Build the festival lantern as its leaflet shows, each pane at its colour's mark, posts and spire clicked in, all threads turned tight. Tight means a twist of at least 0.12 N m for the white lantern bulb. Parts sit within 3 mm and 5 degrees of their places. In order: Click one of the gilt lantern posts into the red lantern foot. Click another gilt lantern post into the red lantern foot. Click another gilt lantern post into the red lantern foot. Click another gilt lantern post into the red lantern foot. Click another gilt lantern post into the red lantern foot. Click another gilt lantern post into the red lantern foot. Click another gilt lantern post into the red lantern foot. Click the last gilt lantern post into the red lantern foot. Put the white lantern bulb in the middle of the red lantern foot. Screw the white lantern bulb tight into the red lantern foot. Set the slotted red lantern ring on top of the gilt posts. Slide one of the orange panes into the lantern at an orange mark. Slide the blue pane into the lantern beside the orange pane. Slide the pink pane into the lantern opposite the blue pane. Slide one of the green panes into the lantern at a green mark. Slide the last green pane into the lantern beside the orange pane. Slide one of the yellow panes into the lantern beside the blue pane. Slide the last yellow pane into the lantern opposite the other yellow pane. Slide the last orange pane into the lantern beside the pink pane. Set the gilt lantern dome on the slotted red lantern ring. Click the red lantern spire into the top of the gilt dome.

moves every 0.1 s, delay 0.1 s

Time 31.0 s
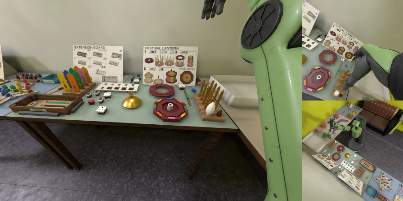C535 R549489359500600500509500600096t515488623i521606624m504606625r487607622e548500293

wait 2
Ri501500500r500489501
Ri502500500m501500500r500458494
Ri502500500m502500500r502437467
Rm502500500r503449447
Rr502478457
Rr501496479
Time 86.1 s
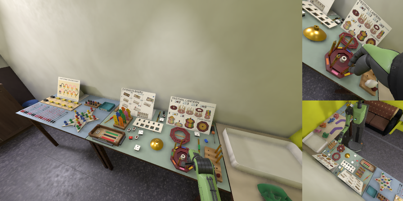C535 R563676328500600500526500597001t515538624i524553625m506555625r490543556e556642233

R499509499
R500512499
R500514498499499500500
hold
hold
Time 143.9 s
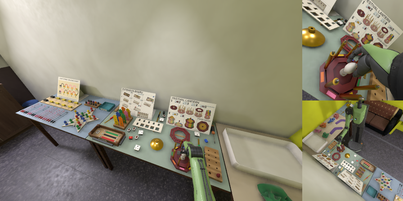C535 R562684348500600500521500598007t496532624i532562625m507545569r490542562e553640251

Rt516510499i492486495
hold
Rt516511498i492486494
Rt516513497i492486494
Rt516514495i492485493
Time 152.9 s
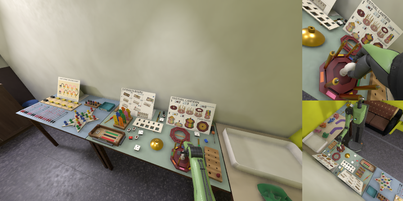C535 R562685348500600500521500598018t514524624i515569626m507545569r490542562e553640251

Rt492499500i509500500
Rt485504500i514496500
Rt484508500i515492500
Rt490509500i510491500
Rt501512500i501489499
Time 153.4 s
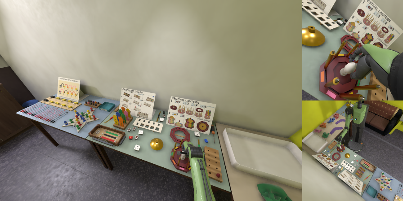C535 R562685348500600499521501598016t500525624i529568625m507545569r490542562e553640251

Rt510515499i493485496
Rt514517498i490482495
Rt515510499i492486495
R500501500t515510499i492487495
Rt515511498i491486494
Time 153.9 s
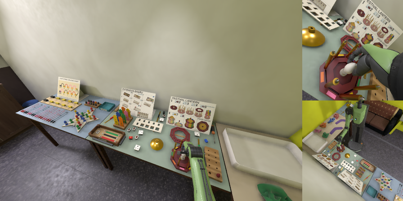C535 R562684348500600500521500598005t499533624i530560626m507545569r490542562e553640251

Rt515513497i491486494
Rt515514496i492485494
Rt515516494i493484493
Rt514517494
Rt512519494i496482494
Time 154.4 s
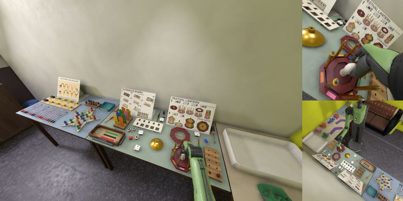C535 R562685348500600500521500598014t507527625i521566626m507545569r490542562e553640251

Rt510520494
Rt502499499i498501500
Rt500496499i500504500
R500501500500500500500t499496499
Rt494498500i505502500
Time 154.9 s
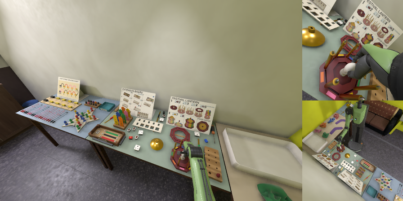C535 R562685348500600500521500598018t514524624i515569626m507545569r490542562e553640251

Rt488502500i512498500
Rt484507500i516493500
Rt486508500i513491500
Rt496510500i505490499
Rt506514500i495487497
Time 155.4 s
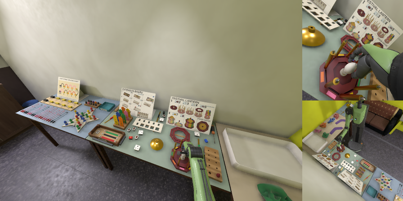C535 R562685348500600500521500598013t497527624i531565626m507545569r490542562e553640251

Rt513517498i490483494
Rt515511499i491486495
Rt516510499
Rt516511498i493486495
Rt516512497i492486494
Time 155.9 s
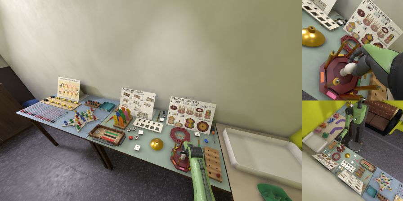C535 R562685348500600500521500598006t499532624i529561626m507545569r490542562e553640251

Rt517513496
Rt517514496i492485494
Rt517516495i493485494
Rt518517495i494484494
hold
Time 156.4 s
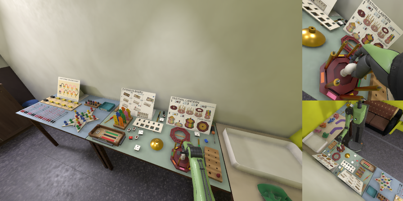C535 R561685348500600500520500598012t502528623i522564626m507545569r490542562e553640251

Rt513517495i498483494
Rt512509498i498492497
Rt512498500i497503499
Rt512494501i498506500
hold
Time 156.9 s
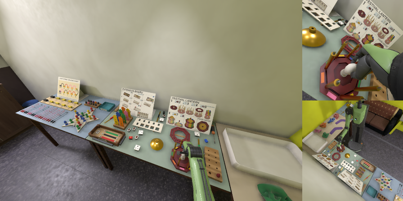C535 R561685348500600500520500598015t506526623i516567625m507545569r490542562e552640251

hold
Rt500499500
hold
hold
Rt501500501m500499504r500499503
Rm499499505r500498504
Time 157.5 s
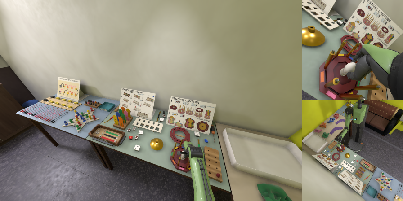C535 R562685348500600500521500598022t514521623i515571625m507545569r490542562e553640251

Rt501497501i500504500m499500502
Rt500495500i500507500m500500502
R500498500t500495500
R500493500i500503500
R500485500
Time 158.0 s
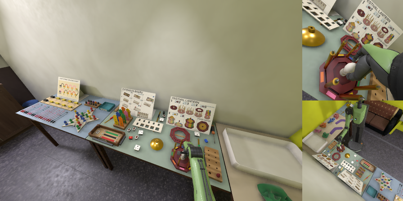C535 R562684348500600500521500598030t515516624i515578626m506544574r490540566e553640251

R500477500
R500471500500501500500
R500468500
R500467501500501500500
R499473500
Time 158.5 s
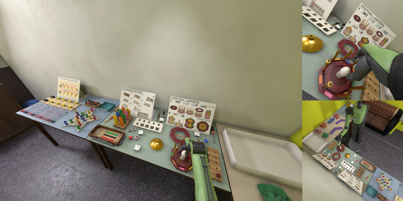C535 R562671348500600500522500598030t515516624i515578626m507544574r490540566e554640252

R499481500
R499491499
R500496500
hold
hold
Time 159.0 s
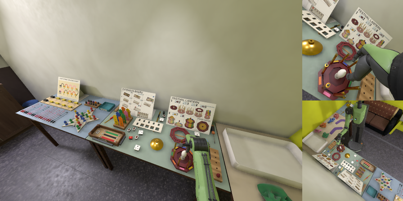C535 R562664348500600500522500597030t515516624i515578626m507544574r490540566e554639254

hold
Rt500498500i500503500m500500502
Rt500491501i502511501m499502517
Rt500481501i505519501m498521540
Rt500477499i507523499m499544545
Rt501481498i506515498m501554532
Ri504508498m502537513
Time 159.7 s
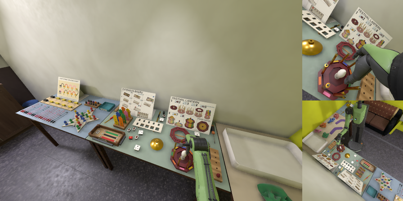C535 R562664348500600500522500597067t515498625i520598626m504562614r490540566e554639255

Rt500496499m501522501
Rm500511499
R500500500500501500500t500505502i500498501m500500499
R508496498499504501500t500513501i500489501m500489499
R518492496497509501500i500489501m500489500
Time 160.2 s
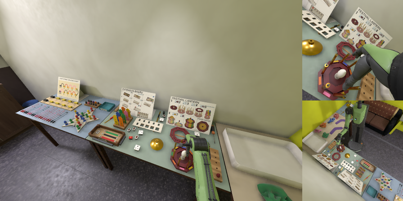C535 R562664348500600500523500597096t515489623i524605625m506604626r490540566e554639255

R534486492495518502500t500511500i500489500m500488500
R548484488494525503500i500490499m500488500
R558484486494530502500i500490500m500495500
R562487484495532501500t500503498i500495500m500495500
R563490483496533500500t500499500m500498500
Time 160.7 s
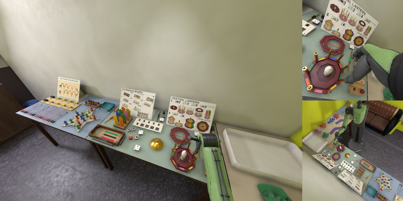C535 R580658343495600493554509584067t515504625i523586625m506585625r490540566e568635257

R563493482497533499500t500506501i500496500m500494500r500500499
R564495481498533497500t500505500i500498500m500499500r500500501
R564496479499532496500t500503500r500500501
R563497478500531495500t500502499r500500501
R562498476501530495500t500503500i500498500m500498500r500500499
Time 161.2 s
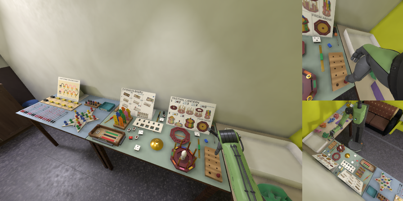C535 R612655335493599492591510540058t515509625i523582625m506582625r490540567e587627257

R561500474502530494500t500501500i500501500m500501500r500500499
R559501473503529493500i500501500m500501500
R553502473503526493500m500501500
R545502475503522494500
R533502480503516495500
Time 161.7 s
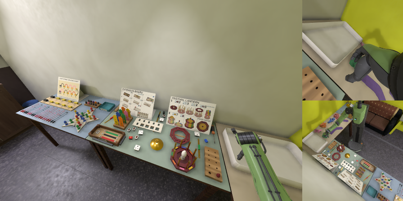C535 R642655323500600498599500489058t515511625i523583625m506583625r490540566e600618254

R522502486502511496500
R512501491501506498500
hold
hold
hold
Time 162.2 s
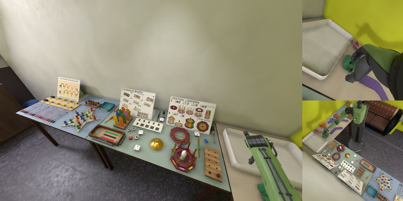C535 R653656317505600501596495471058t515510625i523583625m506583625r490540566e603615253

hold
hold
R499500500
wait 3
B500500502
B500500509
B500500522
R499500501 B500500536
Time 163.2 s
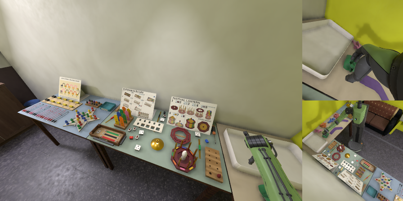C535 R653656317505600501596495471058t515510625i523583625m506583625r490540566e603615252

B500500548
B500500558
R499499501 B500500566
B500500574
B500500579
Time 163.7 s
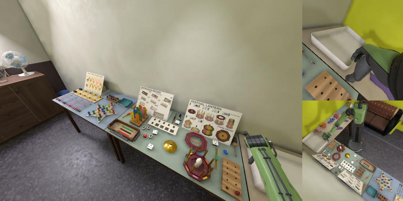C535 R653656317505600501596496472058t515510625i523583625m506583625r490540566e603615253

B500500581
B500500581
R499500500 B500500579
B500500575
B500500569
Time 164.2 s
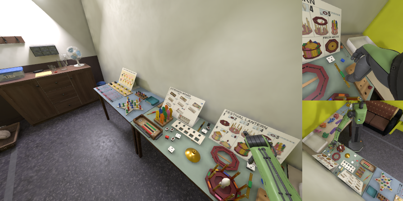C535 R652656317505600501596496472058t515510625i523583625m506583625r490540566e604615250

B500500561
B500500550
R500500499 B500500538
B500500525
R501500499 B500500512
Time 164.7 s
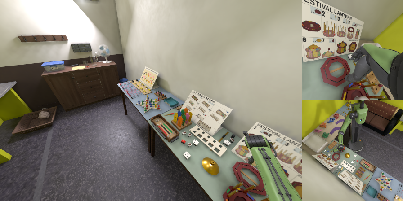C535 R653656317505600501596496472058t515510625i523583625m506583625r490540566e604615251

R501500499
hold
hold
hold
hold
R500501500
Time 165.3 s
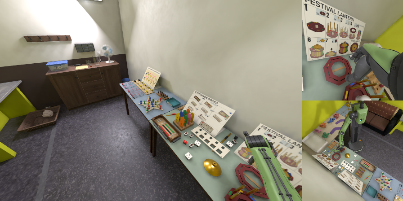C535 R653656317505600501596495471058t515510625i523583625m506583625r490540566e603615252

R500506500e500506500
R500513500e500514500
R499521500e500521500
R500526500e499524500
R500528500e499524500
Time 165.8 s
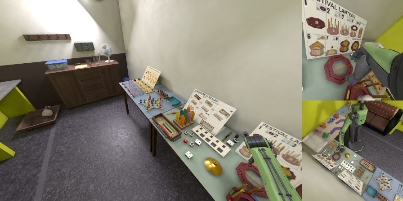C535 R653657317505600501596496472058t515510625i523583625m506583625r490540566e603614252

R500526500e499524500
R499524501e500523500
R499522501e500523500
R499522501e500523500
R500523500e500523500
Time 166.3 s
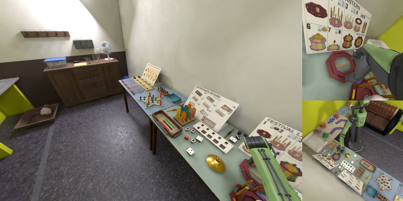C535 R653658317505600501596496472058t515510625i523583625m506583625r490540566e603615252

R500521500e501522500
R500514500e501519500
R500506500
hold
hold
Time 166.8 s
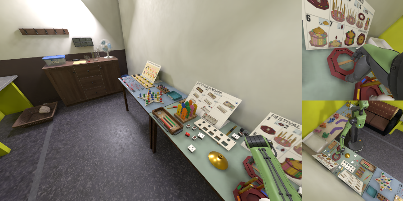C535 R653656317505600501596495472058t515510625i523583625m506583625r490540566e603616252

hold
hold
R499509501501499500500
R499519503502497500500
R498529504503496501500
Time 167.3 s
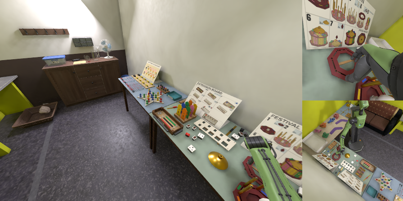C535 R653659317505600502596496472058t515510625i523583625m506583625r490540566e603616252

R498532504504496501500
R498530502503497501500t500505500i500498500m500498500
R499523501502498501500t500503500i500497500
R499517501502499501500t500505500m500497500
R499512500501500501500t500502500i500497500m500497500
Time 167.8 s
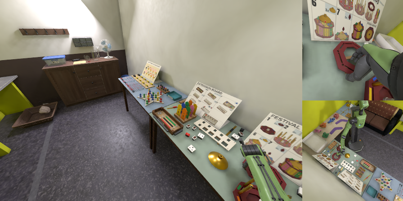C535 R652673318502600507597499478053t515513625i523581625m506581625r490540566e600619251

R500507500t500504500i500495500m500495500
R500503500t500504500i500495500m500495500
Rt500504500i500495500m500495500
Rt500504500i500495500m500495500
Rt499505500i500495500m500495500
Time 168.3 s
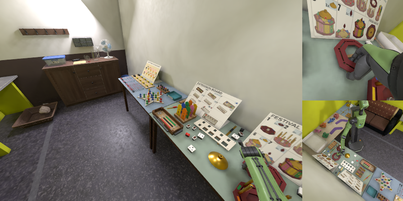C535 R652675318501600507597500477041t516519625i523574626m506574625r490540566e599620251

Ri500495500m500495500
Rt500503499i500498499m500499499
Rt501510498i500496499m500496498r500500498
Rt502517496i499493498m500493497r500500497
Rt502518496i499492499m500492498r500500497
Rt501518496i499491498m500491498r500500497
Rr500500497
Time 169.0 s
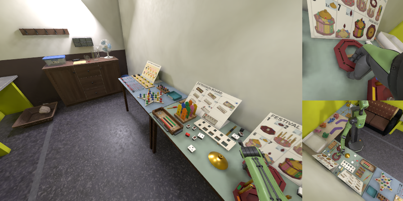C535 R652675318501600507597500477035t515521624i524572625m506572625r490540563e599620251

R500498500r500500497
R500490501500500499500r500501497
R500481501499501498500
R500470501499503498500r500501497
R500464500499506498500
